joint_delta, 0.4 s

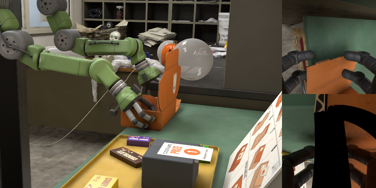R joints -11 -11 31 63 -4 -40 -61, 620 -128 23, 76 1 -65, -1 100 0, 5, tips 18 -8 129, 18 13 125, -18 12 129, -18 -9 129. L joints 0 -14 29 79 16 -72 -160, 555 210 27, 53 6 -85, 85 -4 53, 48, tips 19 32 131, 18 -32 131, -18 -32 131, -18 31 131. Torso joints 768. Base. Camera 935 -1198 369, -31 93 -22, 95 32 3

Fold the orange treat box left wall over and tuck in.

R497503480495459541522495t500509493i500496498m500482488r500516488 L504481565540588388543501t500500500i500500499m500500500r500500500 B500500500
